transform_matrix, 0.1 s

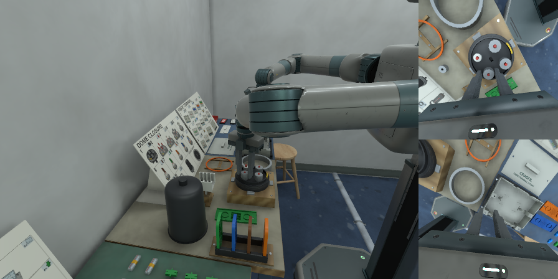R 505 -303 168, 0 0 -100, 34 -94 0, 30. L 564 35 105, 0 0 -100, -90 44 0, 38. Base. Camera 522 797 601, 21 -89 -41, -98 -21 -4
right matrix: 0.941 0.337 0.002 0.505 0.337 -0.941 0.001 -0.303 0.003 0.000 -1.000 0.168; gripper: 0.030
left matrix: -0.441 -0.898 -0.001 0.564 -0.898 0.441 0.001 0.035 0.000 0.001 -1.000 0.105; gripper: 0.038
base: 0.000 0.000 0.000

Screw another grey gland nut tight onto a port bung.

right matrix: 0.941 0.337 0.003 0.505 0.337 -0.941 0.001 -0.303 0.003 0.000 -1.000 0.168
left matrix: -0.464 -0.886 -0.002 0.564 -0.886 0.464 0.002 0.034 -0.001 0.003 -1.000 0.105; gripper: 0.019
